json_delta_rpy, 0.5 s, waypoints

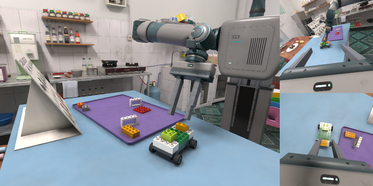R 667 -38 942, 44 1 -90, 4 -100 0, 44. L 562 305 1108, 25 -90 -35, -97 -20 -17, 128. Base. Camera 1102 204 1135, -70 -67 -26, -69 72 1

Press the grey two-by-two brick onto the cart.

{"right": {"position": {"x": 27.4, "y": -182.3, "z": 11.4}, "rotation": {"roll": 0.1, "pitch": 0.0, "yaw": -11.5}, "grip": 0.31}, "left": {"position": {"x": 0.0, "y": -0.2, "z": 0.1}, "rotation": {"roll": 0.1, "pitch": -0.1, "yaw": 0.0}}}
